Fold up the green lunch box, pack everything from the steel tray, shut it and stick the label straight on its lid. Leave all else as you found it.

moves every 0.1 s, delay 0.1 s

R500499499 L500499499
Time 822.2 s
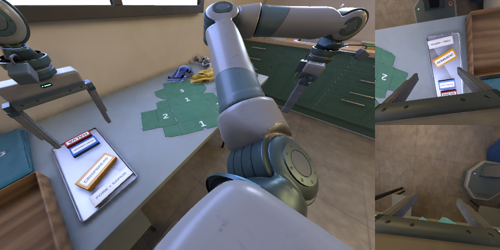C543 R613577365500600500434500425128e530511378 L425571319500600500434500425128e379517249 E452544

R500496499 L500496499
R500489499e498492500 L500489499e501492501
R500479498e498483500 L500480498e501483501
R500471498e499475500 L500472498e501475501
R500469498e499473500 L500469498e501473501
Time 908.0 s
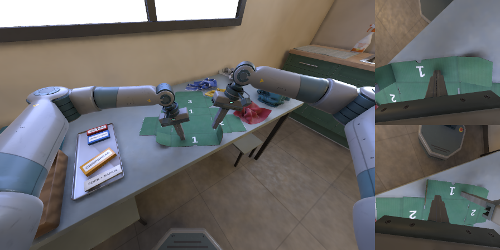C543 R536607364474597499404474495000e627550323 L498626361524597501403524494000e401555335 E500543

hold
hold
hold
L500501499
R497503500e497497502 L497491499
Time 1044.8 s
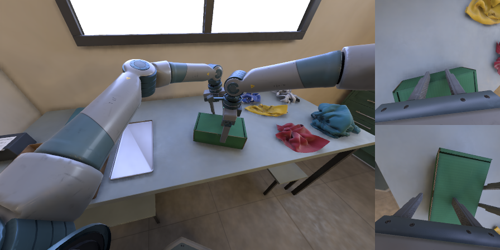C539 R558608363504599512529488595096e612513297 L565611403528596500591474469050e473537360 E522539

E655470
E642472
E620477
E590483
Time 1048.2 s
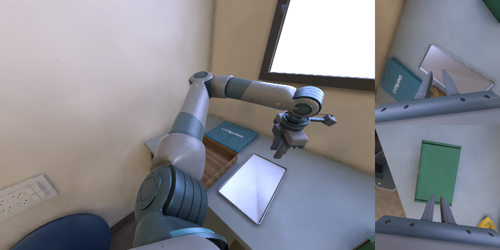C528 R667594247496599513596500529017e621523168 L599590359516595528487530406032e515525389 E578528

L435500554513508501500
L435503553512507501500
L435506552511506502500
L435508552510506502500
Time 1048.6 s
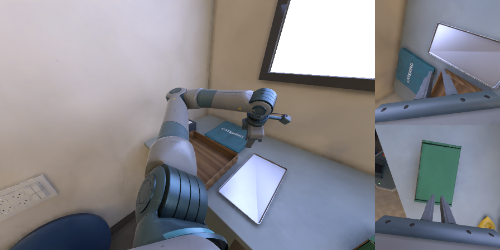C528 R667594247496599513596500529017e621522168 L574591379521589541476546414029e489545395 E578528

L435510552510506502500e428576484
L435511552510505501500e422561475
L433510553511505501500e416540466
L432508554511505501500e413526459
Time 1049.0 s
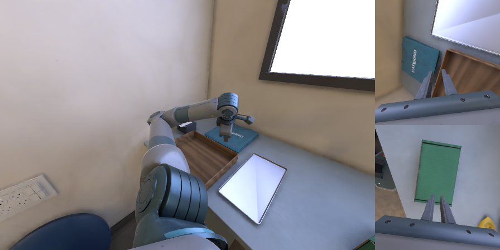C528 R667594247496599513596500529017e621522168 L554594396524584548470554421029e465572390 E578528

L432507554511505501500
L433507553511505501500
L434508553510505501500e439529449
L435509552510506501500e449529449
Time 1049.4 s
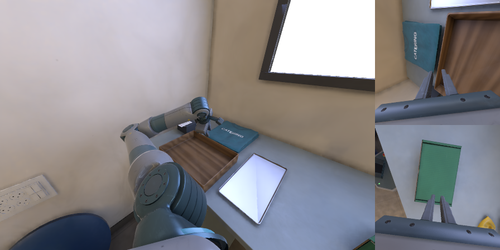C528 R667593247496599513596500529017e622522168 L532597415527578556465562430029e437581375 E578528

L436509551510506500500e457527450
L436509551510506500500e463524453
L436509550510505500500e470520457
L435509551510505500500e477517463
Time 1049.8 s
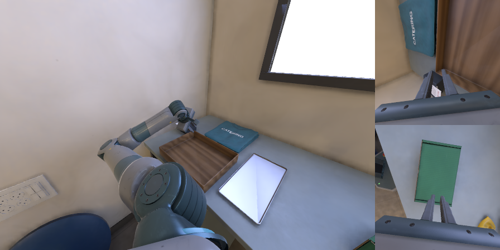C528 R668594247496599513596500529017e622522168 L510601433531572562460569440029e421591358 E578528

L436509550510506500500e482514469
L436509551510506500500e488513476
L440508548509505500500e492509483
L457505534507503500500
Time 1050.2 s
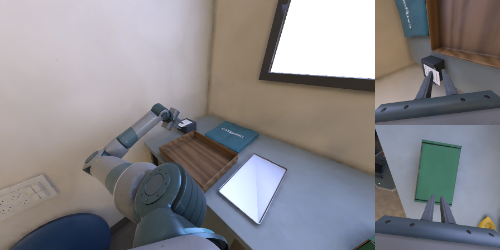C528 R668594247496599513596500529017e622522168 L488604450535565567456575451029e414596347 E578528

L477503517
hold
hold
hold
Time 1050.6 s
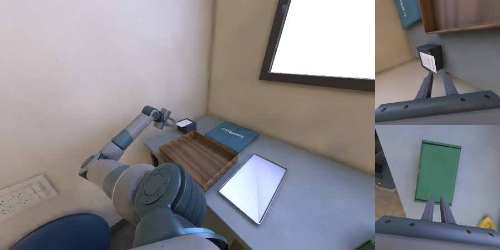C528 R668594247496599513596500529017e622522168 L477606459537561570454578457029e412597344 E578528

hold
hold
hold
R500499499 L500498498
hold
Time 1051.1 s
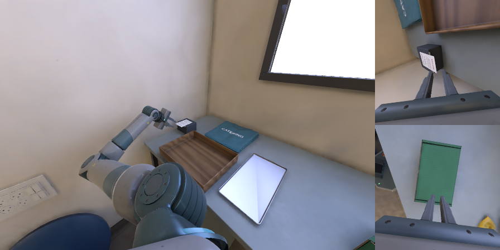C528 R668594247496599513596500529017e622522168 L478606459537561570454578457029e412597344 E578528

R500499499 L500498498
hold
hold
L513507506504500496500
L526514514507500492500e517528504
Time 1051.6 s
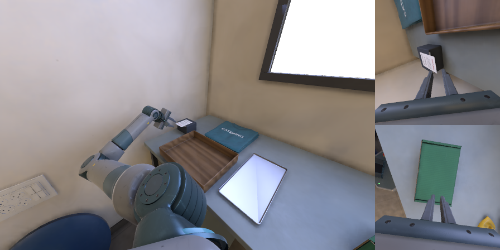C528 R668594247496599513596500529017e622522168 L478606459537561570454578457029e412597344 E578528

L530515519507500492500e521528509
L525509518e519517513
L515502511
L506499504501500500471
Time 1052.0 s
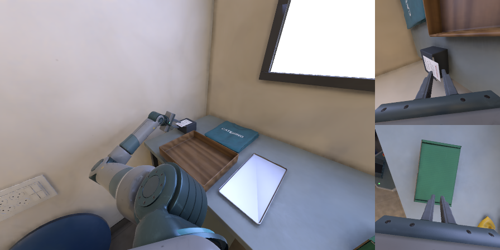C528 R668594247496599513596500529017e622522168 L487611465542553574460584462029e418605346 E578528

L501494500
L499490499
L499491499
L498497498
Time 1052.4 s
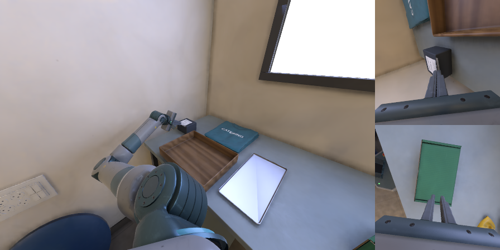C528 R668594247496599513596500529017e622522168 L488609466542552575461584463000e419604348 E578528

hold
hold
hold
hold
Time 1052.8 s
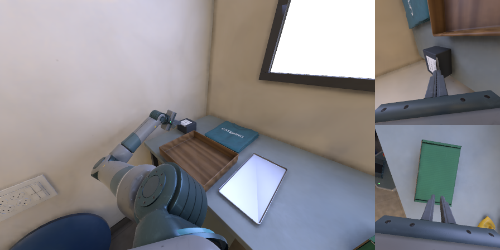C528 R668594247496599513596500529017e622522168 L488608466541553574460584463000e419604348 E578528

hold
L498499499
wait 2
L497492498
L496484497
L494475494e497490504
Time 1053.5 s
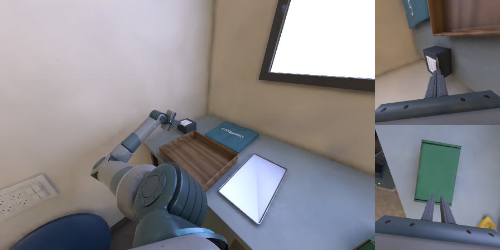C528 R668594247496599513596500529017e622522168 L488608466542553574460584463000e418603348 E578528

L494469493e497488504
L494469493e497487505
L495472495e497488504
L496481496e498492503
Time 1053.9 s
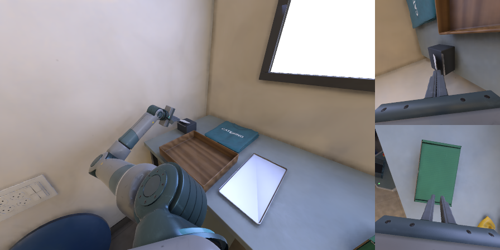C528 R668594247496599513596500529017e622522168 L486599464541553574460584463000e417600349 E578528

Le500496502
hold
hold
hold
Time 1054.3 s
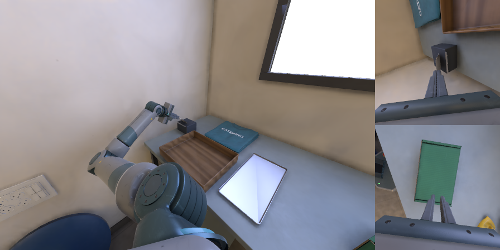C528 R668594247496599513596500529017e622522168 L485595463541553574460584463000e416597349 E578528

E498501
E485503
E460508
E428514
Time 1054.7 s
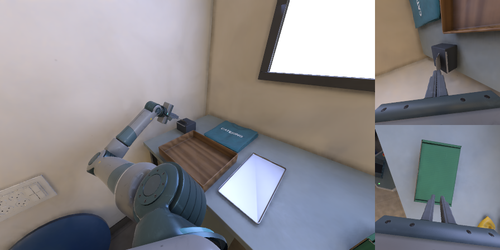C528 R668594248496599513596500529017e622522169 L484595463541553574460584462000e416598349 E578528

E397520
E370525
E352528
E343530
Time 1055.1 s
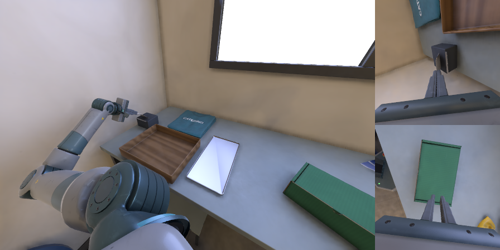C532 R649592308491599511578500563017e636521218 L399594440510553584477584450000e378596308 E556532

E345530
E358528
E380523
E410517
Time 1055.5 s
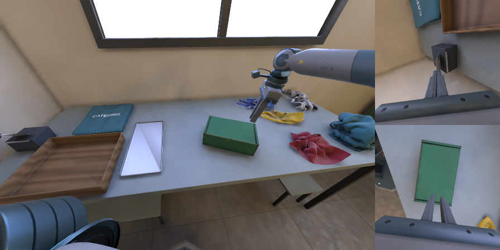C539 R572590382487599503524500597017e617518302 L293591334457553573512584447000e356594217 E518539

E445510
hold
hold
hold
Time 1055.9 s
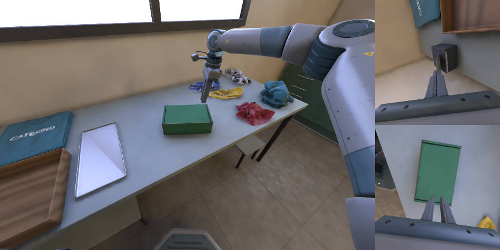C543 R523589396486599499493500600017e590517334 L272590265437553557528584453000e368593173 E501543

hold
hold
hold
L518493519501502500500
L536488538502503500500e493502509
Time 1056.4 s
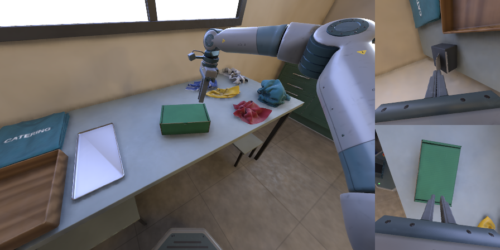C543 R521589396486599499492500600017e589517335 L272590263436553556528584453000e369593172 E500543

L549486555502504501500e489504516
L552489561502503501500e486505521
L551493563503504501500e484504524
L550496563503504501500e482503527
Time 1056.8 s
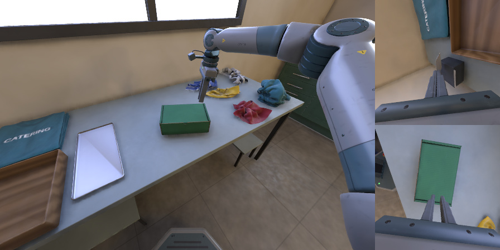C543 R521589396486599499492500600017e588517334 L287586281438551559526585454000e366593175 E500543

L550497563503505500500e480501531
L550497564503505500500e478498535
L550497564503505501500e476494539
L551498563503504501500e475492541
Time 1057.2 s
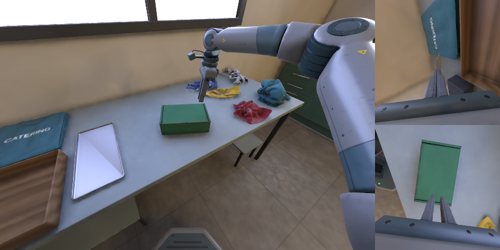C543 R521589396486599499492500600017e588517334 L303586303440549564523587456000e359594185 E500543

L553498562503504501500e474488543
L555498560503504501500e474483546
L558498557503505500500e475480548
L560498554503505500500e475473550
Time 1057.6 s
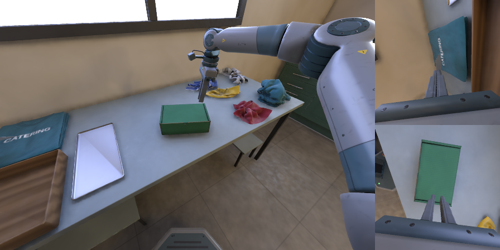C543 R521589396486599499492500600017e589517334 L321586324442546568520588458000e351591199 E500543

L563498550503505500500e475465552
L564497547503505501500e475446557
L567497544503505501500e476429561
L569498543503505501500e481422572
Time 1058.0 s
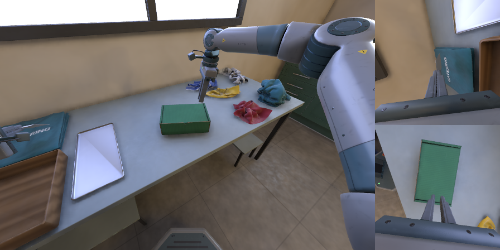C543 R521589396486599499492500600017e589517334 L342585341446543572517590460000e342579217 E500543

L571500542502505500500
L573500542502505500500
L572499541503505500500
L572498540503504501500
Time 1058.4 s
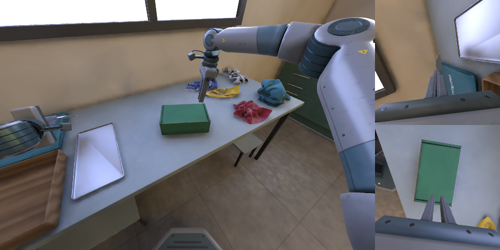C543 R521589396486599499492500600017e589517334 L365585356449540576514591461000e337555243 E500543

L572498539503504501500
L573498537503504501500
L575499533503505500500
L576499529503505500500e550481585
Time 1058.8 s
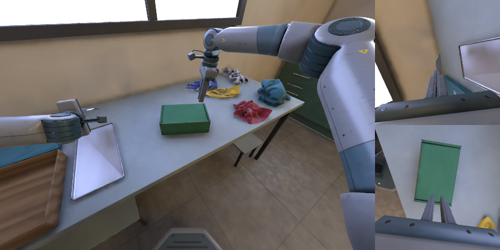C543 R521589395486599499492500600017e589517334 L389585369452537580511593464000e346540276 E500543

L578500523502505500500e558480581
L580499518502504501500e564482578
L581500511502504501500e568490572
L582500506503504501500e573489566
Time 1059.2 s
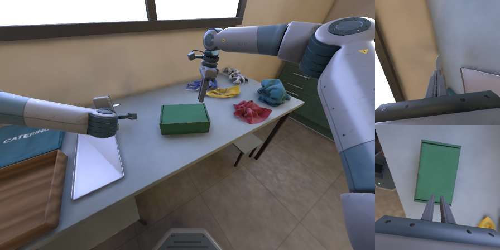C543 R521589395486599499492500600017e588517334 L415585377456534583509594466000e364534304 E500543

L582502502503504501500e586475561
L582501500503504501500e600460553
L582500498503504501500e609451542
R502499499500500500500 L581501497502504501500e612453530
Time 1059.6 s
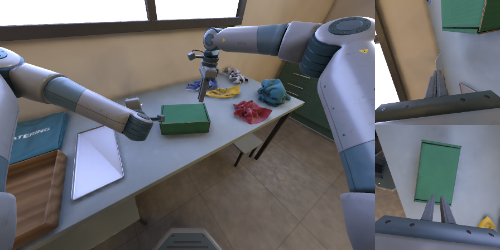C543 R521589395486599499492500600017e588517333 L439586379459531586507595469000e392526325 E500543

R501499499 L581501497502504501500e612460519
L580501498502504501500e604473511
L581502498502505501500e600482503
L581503498503505501500e588495501
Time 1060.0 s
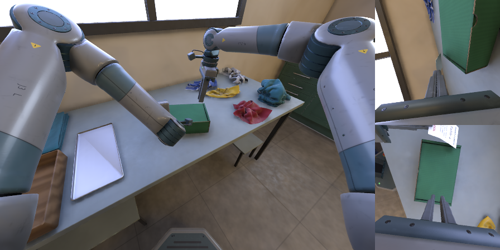C543 R521589395486599498492500600017e588517334 L470587378463527589504596472000e429512334 E500543

L580508498e588499495
L574514499e579508494
L552521500e557514497
L527526499e531523503
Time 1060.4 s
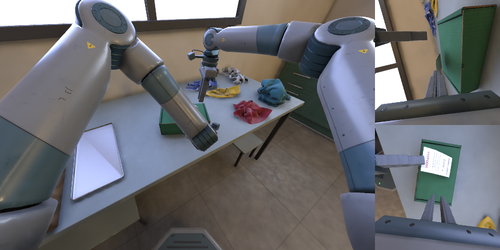C543 R521589395486599498492500600017e588517334 L496590379466525591502597474000e460511333 E500543

L507527499e513523506
L499523499e505519506
L498514499
L499506499
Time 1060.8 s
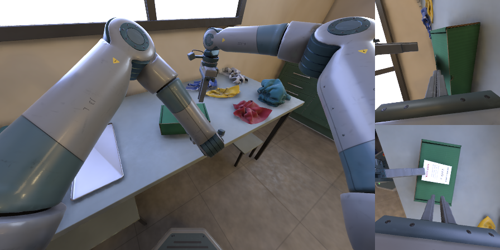C543 R521589395486599498492500600017e588517333 L500599379466525591502597474000e469518334 E500543

hold
hold
hold
hold
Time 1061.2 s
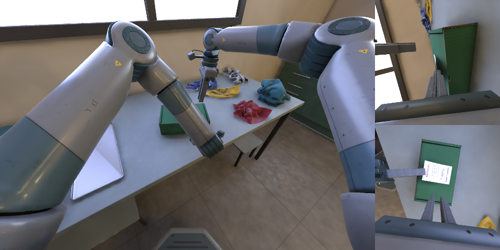C543 R521589395486599499492500600017e588517333 L500600379467525591502597474000e469519334 E500543

hold
L499499499
L498499499
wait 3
R476507501500500498500
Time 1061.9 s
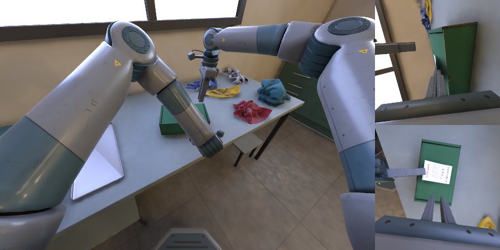C543 R521589395486599498492500600017e588517333 L500600379467525591502597474000e469519334 E500543

R453517504500499496500
R435528506500499494500
R436534507501499494500 L497500500
R455536504
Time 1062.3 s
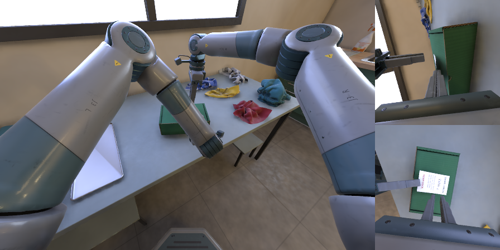C543 R506595397491600498491501600017e575520337 L500600379467525591502597474000e469519334 E500543

R477534501
R493524500
R499512499501500500500
R500507499
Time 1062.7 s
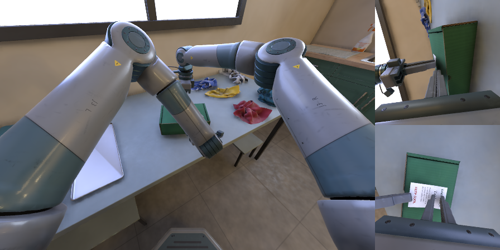C543 R498604398493600498491501600017e563526339 L500600379466525591502596474000e469519334 E500543

hold
hold
L501498499501500499512
hold
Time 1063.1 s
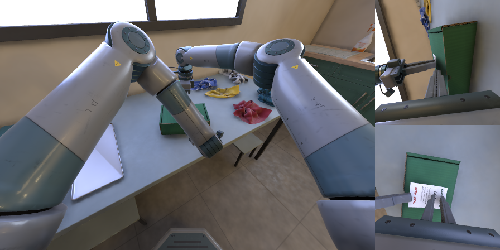C543 R498605398494600499491501600018e562527340 L499600379466526591502596473000e469519335 E500543

hold
hold
L502497492
L506494481
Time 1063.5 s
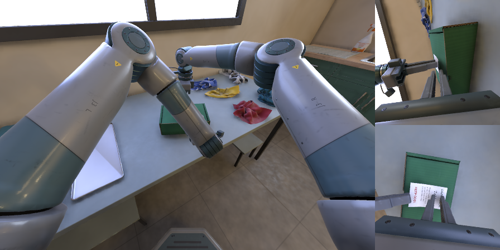C543 R498605399494600500491500600017e563527340 L500600379467525591503597474012e469520335 E500543

R500499499 L495488474497500500507
R500489499 L472482474492500500500
R500482491 L446477478488500499505
R501479478e512480494 L432474480486499499500e422455492
